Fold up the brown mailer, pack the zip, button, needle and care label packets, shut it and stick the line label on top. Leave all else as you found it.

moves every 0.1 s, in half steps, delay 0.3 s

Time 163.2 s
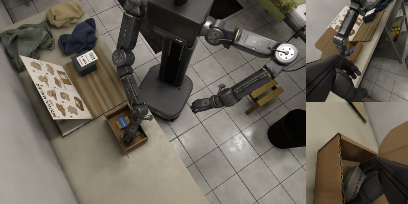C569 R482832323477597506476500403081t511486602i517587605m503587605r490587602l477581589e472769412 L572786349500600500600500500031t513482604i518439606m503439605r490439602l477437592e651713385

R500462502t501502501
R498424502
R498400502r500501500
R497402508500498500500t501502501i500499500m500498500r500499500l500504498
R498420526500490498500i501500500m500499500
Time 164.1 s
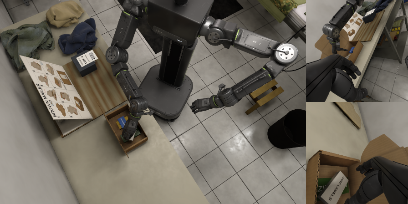C569 R482811326478597504482500402080t513492604i518584606m503586605r490585602l477584588e460766415 L572786349500600501600500500031t513482604i518439606m503439605r490439602l477437592e652713385

R496476656497424478500t500503500i500496500m500495500r500495500
R498476652499426478500t500504500i500496500m500495500
R498480646499428480500t500504500
R499482634499432480500m500498500
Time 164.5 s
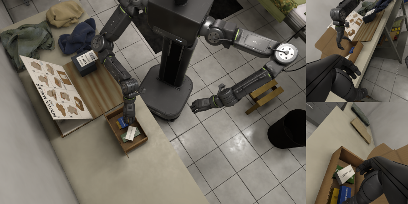C569 R481806350489599494523497403068t513498605i518577605m503580605r490578602l477578591e438767437 L572786350500600500600500500031t513482604i518439606m503439605r490439602l477437592e652713385

R496486618499442482500i500498500m500499500
R497490578501462486500t500506500i500496500m500497500
R498494538501482492500t500501500i500499500m500499500
Ri500502500l500498501
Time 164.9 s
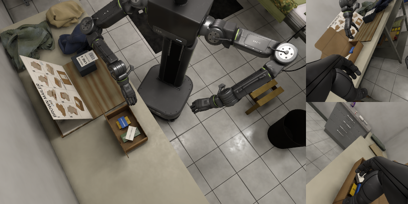C569 R482803374503600491560491421061t513502605i518575605m503576605r490577602l477577591e425759458 L572786349500600500600500500031t513482604i518439606m503439605r490439602l477437592e652713385

R500500502i500503500m500501500
Rl500499501
Rl500501500
hold
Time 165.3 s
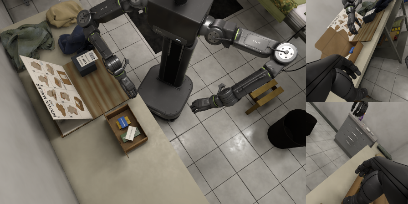C569 R482802378507599492566489426059t513504605i518575605m503575605r490577602l477576591e423757461 L572786349500600500600500500031t513482604i518439606m503439605r490439602l477437592e651713385

R500500504
hold
hold
hold
B501502498
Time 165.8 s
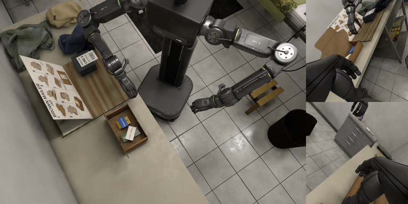C569 R482802378507599492566489426059t513504605i518576605m503575605r490577602l477577591e423757462 L572786350500600500600500500031t513482604i518439606m503439605r490439602l477437592e651713385

B503509491
B506520480
R504500498 B509530470
B512538461
B515545454
